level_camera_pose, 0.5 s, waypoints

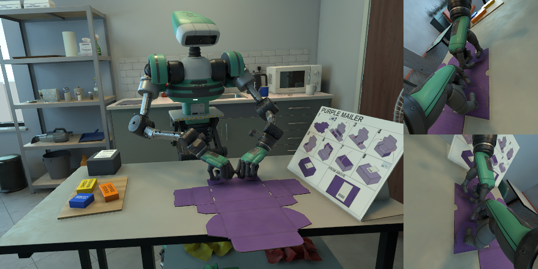R 63 449 963, 13 99 -4, 94 -13 -31, 11, tips 17 27 106, 18 63 108, 6 43 74, -10 40 65, -22 39 60. L 156 448 970, -12 99 -8, 84 14 53, 12, tips 17 -27 106, 18 -64 108, 7 -44 75, -10 -40 66, -21 -39 60. Base. Camera 456, -1 25 97, 100 5 0
R516612491513599496594487469011t500500500i500500500m500500500r500500500l500500500 L539612492488599492584514553012t500500500i500500500m500500500r500500500l500500500 B500500500

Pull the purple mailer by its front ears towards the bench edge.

R505596489513599496594486469022t500495500i499510500r500501500 L549595493488599492584514552022t500505500i499491500m500501500r500500499l501500500
